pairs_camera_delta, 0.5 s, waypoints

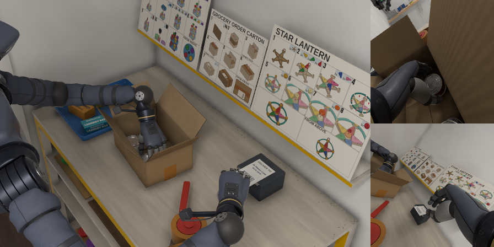R 113 172 1281, 10 21 97, 12 -97 19, 11, tips 15 34 124, 21 60 126, 4 60 125, -13 60 122, -28 62 110. L -134 126 1648, -15 83 54, -50 -54 68, 65, tips 15 -7 125, 22 -87 126, 4 -87 125, -13 -86 122, -27 -85 109. Base. Camera 1993, 0 -78 -62

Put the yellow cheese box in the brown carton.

R: position x=+0 y=+0 z=+0 grip=+1 thumb thumb_x=+0 thumb_y=+0 thumb_z=+0 middle middle_x=+0 middle_y=+0 middle_z=+0 ring ring_x=+0 ring_y=+0 ring_z=+0 little little_x=+0 little_y=+0 little_z=+0 | L: position x=+0 y=-20 z=-16 rotation rx=+0.1 ry=+0.0 rz=+0.0 grip=-1 thumb thumb_x=+0 thumb_y=-1 thumb_z=+0 index index_x=-1 index_y=+1 index_z=+0 middle middle_x=+0 middle_y=+1 middle_z=+0 ring ring_x=+0 ring_y=-1 ring_z=+0 little little_x=+0 little_y=-3 little_z=+0
